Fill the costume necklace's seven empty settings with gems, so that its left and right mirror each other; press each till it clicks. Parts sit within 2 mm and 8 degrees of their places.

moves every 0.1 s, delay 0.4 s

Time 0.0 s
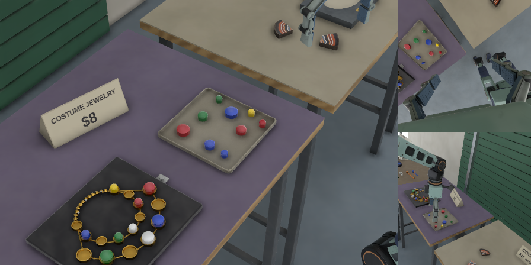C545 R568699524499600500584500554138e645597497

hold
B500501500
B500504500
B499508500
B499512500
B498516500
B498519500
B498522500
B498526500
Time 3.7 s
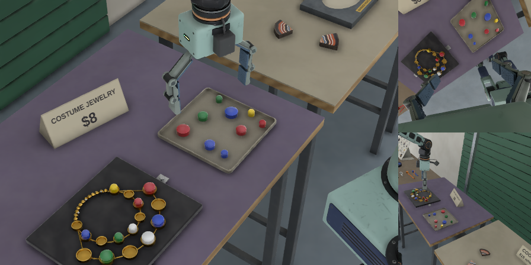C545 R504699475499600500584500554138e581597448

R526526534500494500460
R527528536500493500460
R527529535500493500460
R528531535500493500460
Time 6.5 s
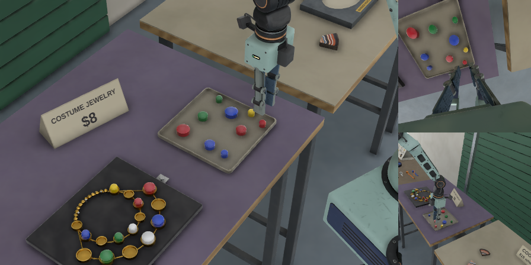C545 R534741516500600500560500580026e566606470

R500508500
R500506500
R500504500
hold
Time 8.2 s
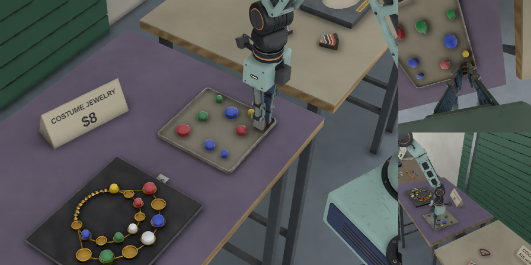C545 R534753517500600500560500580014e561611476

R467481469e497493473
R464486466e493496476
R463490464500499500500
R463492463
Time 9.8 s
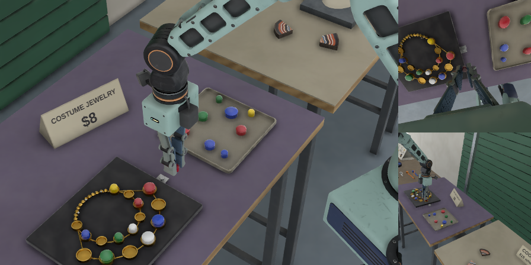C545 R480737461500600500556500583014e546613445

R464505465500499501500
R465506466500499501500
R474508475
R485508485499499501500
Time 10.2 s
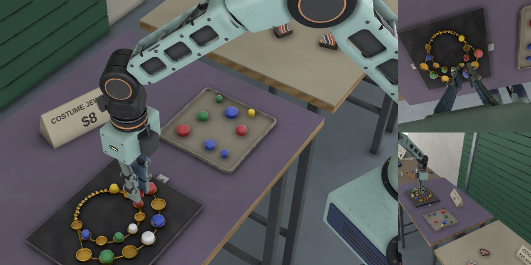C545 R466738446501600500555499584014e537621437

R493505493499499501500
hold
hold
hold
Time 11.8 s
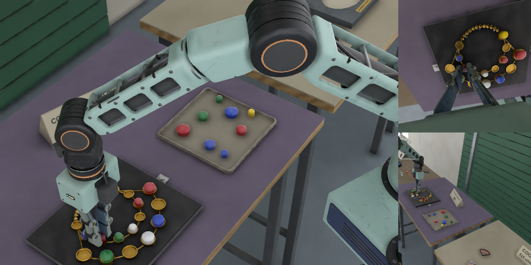C545 R452749432500600500553500585014e527634432

R500514500
R500509500
R500503500
R500499500
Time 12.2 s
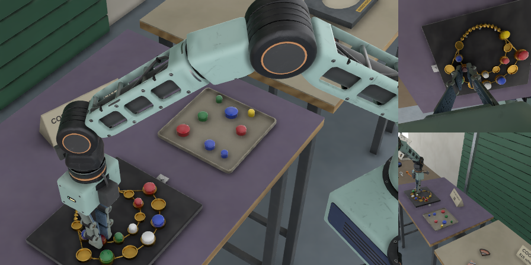C545 R452750432499600500553501585014e527634433

R500496500
R500495500
hold
hold
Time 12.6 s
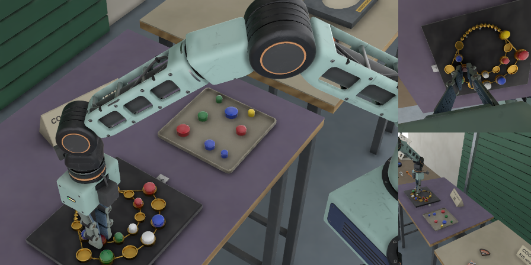C545 R452750432500600500553500585014e527634433

R500495500500500500510
R500495500500500500506
hold
hold
R501497500
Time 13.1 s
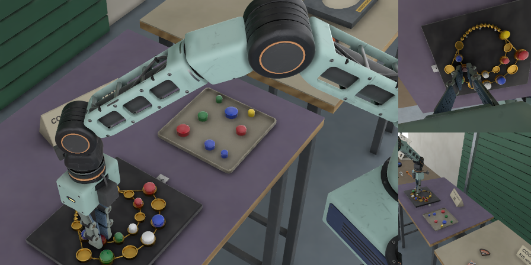C545 R452750432500600500553500585014e527634433

R501488500
R507482508500500500513
R518481522500501500500
R528484535
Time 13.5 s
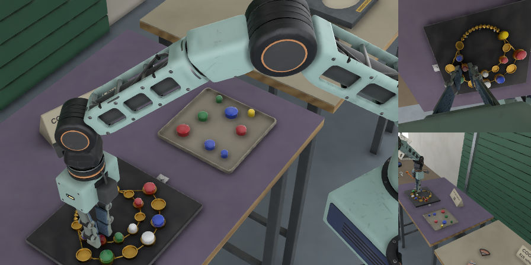C545 R452748432500600500553500585020e528633433

R533489541500501500500
R534494541500502500500
R535497543500502499500e518483515
R535498543
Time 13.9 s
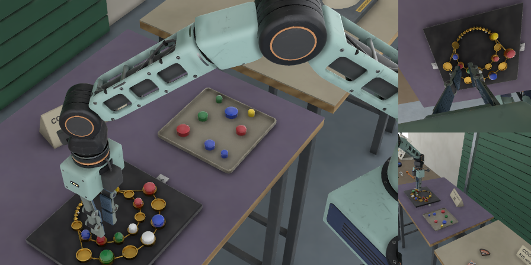C545 R459740441500600500554500584033e534624437

R534500543500501499500
R534501543500502499500
R535502543500502499500
R535504542501502500500
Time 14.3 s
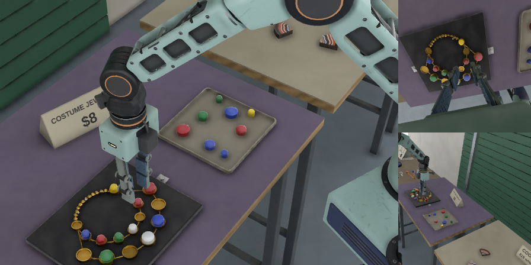C545 R472738458499600500555501583033e543616445

R534507542501502500500
R534510542
R532513540500501499500
R526515532500502499500
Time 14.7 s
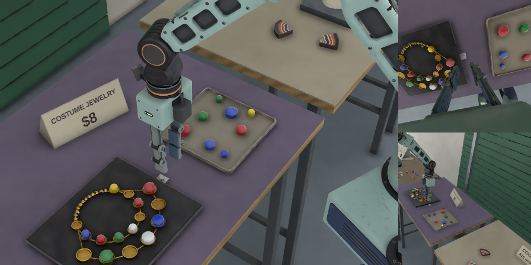C545 R486739477500600499557501582033e549612453

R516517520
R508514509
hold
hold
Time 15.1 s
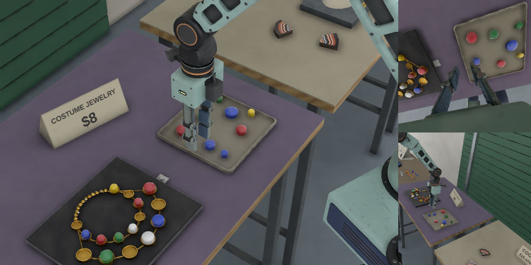C545 R501745497500600500560501580033e552612462

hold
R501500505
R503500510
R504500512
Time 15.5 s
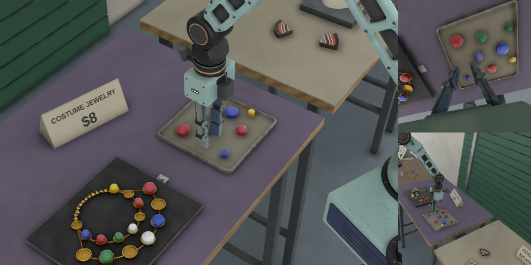C545 R503748499500600500560500580033e550613464

R504499511
R503499507
R501500502
hold
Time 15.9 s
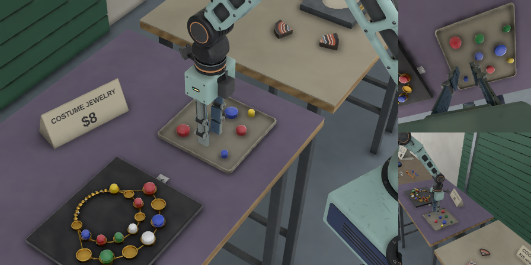C545 R504748502500600500560500580033e551613466

hold
R502500508
R504500516
R505500520
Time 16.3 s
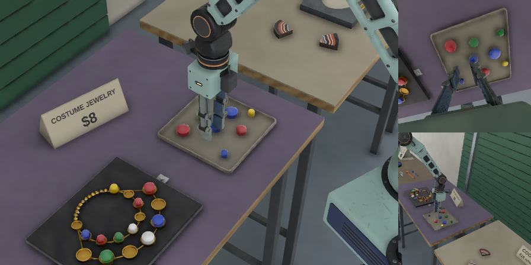C545 R505748505500600500560500580033e551614467

R504500519
R503500512
hold
R500500500
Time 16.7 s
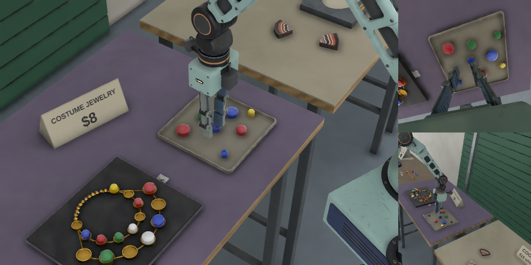C545 R506748509500600500560500580033e551614470

hold
R500501500
R500506500
R500511500
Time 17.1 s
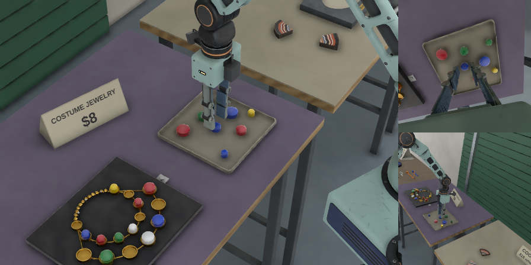C545 R507748513500600500560500580033e551615471

R499511500
R500508500
R500505500
hold
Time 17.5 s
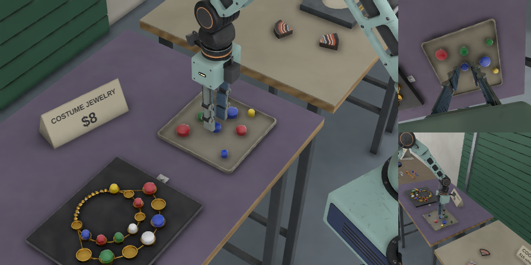C545 R507750513500600500560500580033e550616472

hold
R500499500500501500467
hold
hold
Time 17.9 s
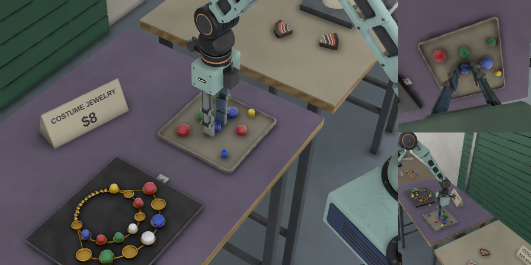C545 R507753513500600500560500580033e549617473

hold
hold
hold
hold
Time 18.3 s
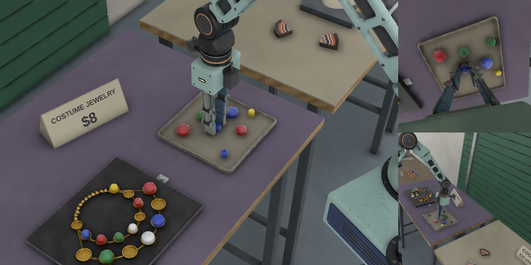C545 R507753513500600500561500580023e549617473

hold
R500492500e501496494
R498483497
R491477483
R485476469
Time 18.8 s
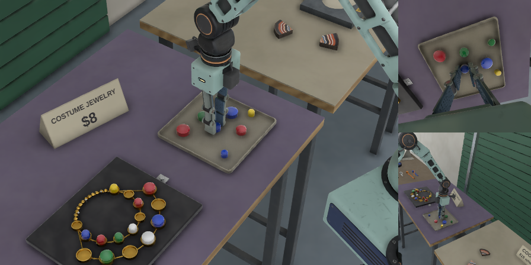C545 R507753513500600500561500580022e549617473

R480480459
R477487455
R476491453
R476493451
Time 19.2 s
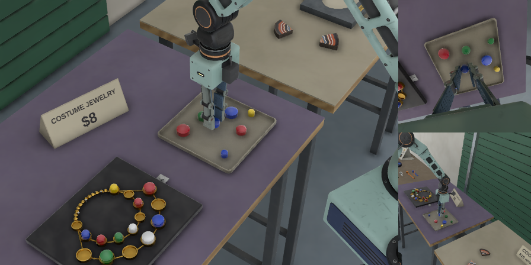C545 R504745508500600500561500580022e552612465

R476495452
R475497452
R475499451
R476500452
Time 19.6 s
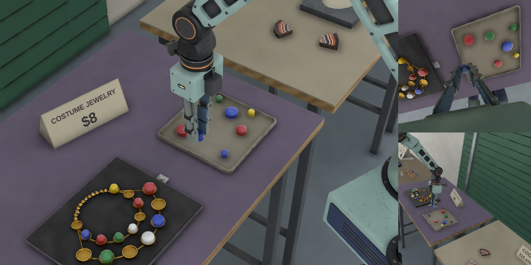C545 R495739488500600500561499580022e551610455

R476501452
R476501452
R476502452
R475504452
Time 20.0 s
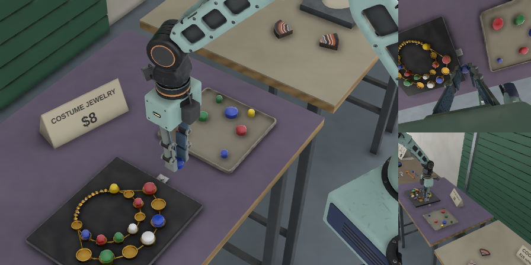C545 R484738464500600500561499579022e548612446

R476507454500499501500e486514476
R478508456
R484509467
R490509480
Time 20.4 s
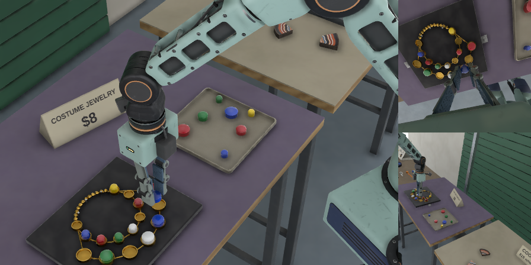C545 R475739444501600500561499580022e543616437

R495506491
hold
hold
hold
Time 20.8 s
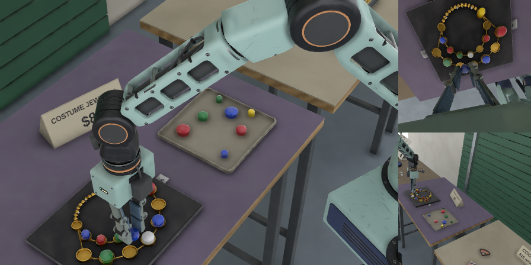C545 R467742427500600500560499580022e538622429

R500508500
R501514500
R501514500
R500508500
